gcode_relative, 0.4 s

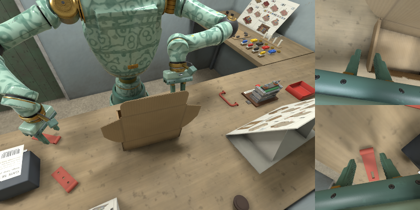R 411 -428 47, -1 0 -100, 82 -57 -1, 54. L 483 95 135, 40 -6 -91, -11 -99 1, 30. Base. Camera 880 -206 624, -59 31 -74, 40 91 6

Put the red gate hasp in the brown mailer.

T1 G91 G1 X0.7 Y0.9 Z-29.7 A0.4 B-0.1 C0.0 S13.9
